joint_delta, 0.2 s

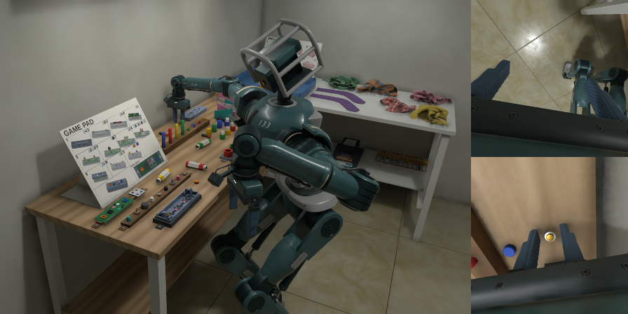R joints 100 102 -105 55 -88 85 -91, 201 -764 21, 1 1 -100, 70 -72 0, 30. L joints 149 80 -122 105 -74 113 -155, 352 432 237, 0 0 -100, 0 -100 0, 110. Torso joints 255. Base. Camera 718 1233 838, -35 -83 -44, -93 37 5

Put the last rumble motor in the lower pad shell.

R497499490499508489500500 B500500500
